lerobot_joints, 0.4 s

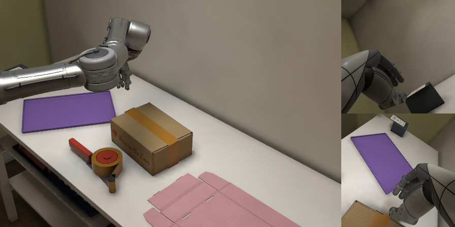R joints 84 53 -76 83 114 -70 -41, 691 -190 206, -8 -20 -98, 7 98 -21, 27, tips 15 29 134, 25 72 135, 6 73 135, -11 73 132. L joints -41 63 -17 119 -104 -53 149, 368 402 108, 89 5 -46, -46 -3 -89, 21, tips 16 -32 134, 25 -69 136, 7 -70 135, -11 -70 131. Torso joints 726. Base. Camera -215 -1355 1046, 59 59 -55, 71 -70 1
{"right_j1.pos": 83.6, "right_j2.pos": 52.8, "right_j3.pos": -75.7, "right_j4.pos": 82.7, "right_j5.pos": 114.3, "right_j6.pos": -70.2, "right_j7.pos": -41.3, "right_grip.pos": 26, "right_thumb_x.pos": 15.1, "right_thumb_y.pos": 29.4, "right_thumb_z.pos": 133.8, "right_index_x.pos": 24.7, "right_index_y.pos": 72.0, "right_index_z.pos": 135.2, "right_middle_x.pos": 6.1, "right_middle_y.pos": 72.7, "right_middle_z.pos": 135.1, "right_ring_x.pos": -11.0, "right_ring_y.pos": 72.8, "right_ring_z.pos": 131.5, "left_j1.pos": -40.9, "left_j2.pos": 62.9, "left_j3.pos": -17.1, "left_j4.pos": 118.7, "left_j5.pos": -103.6, "left_j6.pos": -53.0, "left_j7.pos": 149.0, "left_grip.pos": 20, "left_thumb_x.pos": 15.6, "left_thumb_y.pos": -32.3, "left_thumb_z.pos": 134.0, "left_index_x.pos": 24.8, "left_index_y.pos": -69.4, "left_index_z.pos": 135.6, "left_middle_x.pos": 6.7, "left_middle_y.pos": -70.0, "left_middle_z.pos": 135.2, "left_ring_x.pos": -10.8, "left_ring_y.pos": -69.9, "left_ring_z.pos": 131.4, "t1.pos": 725.8, "forward.pos": 0.0, "left.pos": 0.0, "turn_left.pos": 0.0}

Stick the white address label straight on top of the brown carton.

{"right_j1.pos": 83.6, "right_j2.pos": 52.8, "right_j3.pos": -75.7, "right_j4.pos": 82.9, "right_j5.pos": 114.3, "right_j6.pos": -70.2, "right_j7.pos": -41.3, "right_grip.pos": 26, "right_thumb_x.pos": 15.1, "right_thumb_y.pos": 28.4, "right_thumb_z.pos": 134.0, "right_index_x.pos": 24.9, "right_index_y.pos": 72.6, "right_index_z.pos": 135.4, "right_middle_x.pos": 6.1, "right_middle_y.pos": 73.2, "right_middle_z.pos": 135.3, "right_ring_x.pos": -11.0, "right_ring_y.pos": 72.2, "right_ring_z.pos": 131.0, "left_j1.pos": -26.9, "left_j2.pos": 57.6, "left_j3.pos": -20.0, "left_j4.pos": 110.0, "left_j5.pos": -100.7, "left_j6.pos": -46.4, "left_j7.pos": 146.9, "left_grip.pos": 21, "left_thumb_x.pos": 15.0, "left_thumb_y.pos": -32.1, "left_thumb_z.pos": 134.0, "left_index_x.pos": 24.9, "left_index_y.pos": -69.3, "left_index_z.pos": 135.3, "left_middle_x.pos": 6.7, "left_middle_y.pos": -69.8, "left_middle_z.pos": 134.8, "left_ring_x.pos": -10.9, "left_ring_y.pos": -70.3, "left_ring_z.pos": 131.4, "t1.pos": 725.8, "forward.pos": 0.0, "left.pos": -0.1, "turn_left.pos": 0.0}
